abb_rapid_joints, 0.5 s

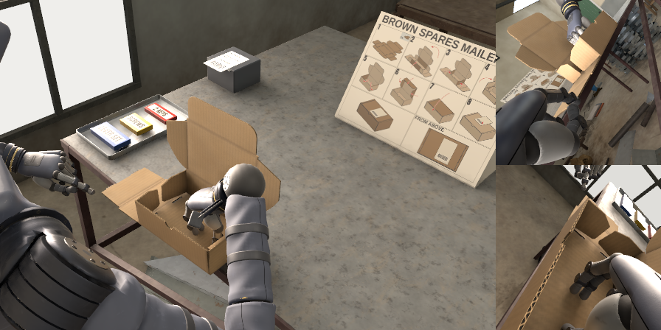R joints 36 23 -40 107 65 -86 -39, 451 -30 740, 7 1 -100, -3 100 1, 37, tips 15 21 124, 24 72 125, 6 73 125, -10 40 66, -22 39 59. L joints -39 33 29 116 110 -58 -92, 342 317 700, 48 -32 -82, -40 75 -53, 0, tips 32 -78 95, 29 -109 122, 6 -40 64, -10 -37 59, -22 -38 54. Torso joints 547. Base. Camera -80 -682 1565, 56 56 -61, 72 -70 1
T_ROB_R: MoveAbsJ [35.8,23.0,-39.9,107.3,65.4,-85.7,-38.9], vmax, fine, tool0;
T_ROB_R: g_MoveTo 36.7;
T_ROB_R: Set_thumb [14.5,20.7,123.7];
T_ROB_R: Set_index [23.8,71.8,124.6];
T_ROB_R: Set_middle [6.3,73.1,125.0];
T_ROB_R: Set_ring [-9.9,40.2,65.8];
T_ROB_R: Set_little [-21.7,39.1,59.4];
T_ROB_L: MoveAbsJ [-38.9,33.3,29.5,116.5,110.0,-57.6,-92.0], vmax, fine, tool0;
T_ROB_L: g_MoveTo 0.0;
T_ROB_L: Set_thumb [32.2,-77.7,94.7];
T_ROB_L: Set_index [28.9,-109.4,121.6];
T_ROB_L: Set_middle [5.7,-40.0,64.3];
T_ROB_L: Set_ring [-9.6,-37.3,58.7];
T_ROB_L: Set_little [-21.9,-37.9,54.0];
Set_torso [547.1];
Set_base [0.0,0.0,0.0];

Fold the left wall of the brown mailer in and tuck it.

T_ROB_R: MoveAbsJ [35.4,23.1,-40.4,106.7,64.9,-85.4,-39.4], vmax, fine, tool0;
T_ROB_R: g_MoveTo 31.1;
T_ROB_R: Set_thumb [14.8,24.0,123.9];
T_ROB_R: Set_index [23.8,70.8,125.0];
T_ROB_R: Set_middle [6.3,70.1,124.4];
T_ROB_R: Set_ring [-9.8,41.1,61.4];
T_ROB_R: Set_little [-21.1,40.2,55.0];
T_ROB_L: MoveAbsJ [-38.5,33.6,29.2,116.4,109.8,-57.4,-91.5], vmax, fine, tool0;
T_ROB_L: Set_thumb [32.1,-77.7,94.8];
T_ROB_L: Set_index [29.0,-109.1,121.9];
T_ROB_L: Set_middle [5.7,-40.0,64.2];
T_ROB_L: Set_ring [-9.5,-37.3,59.1];
T_ROB_L: Set_little [-21.7,-38.0,54.0];
